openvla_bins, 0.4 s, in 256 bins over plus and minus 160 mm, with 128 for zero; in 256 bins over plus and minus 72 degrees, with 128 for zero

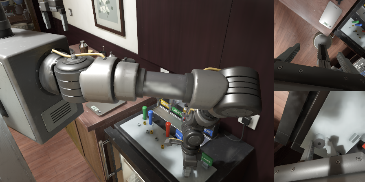R 211 330 816, 4 85 53, 14 -53 84, 32. L -376 -302 909, 4 85 53, 86 23 -45, 110. Base. Camera 766, -4 -85 -53

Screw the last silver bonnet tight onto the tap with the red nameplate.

133 68 140 128 128 128 63 128 128 128 128 128 128 255 128 128 128
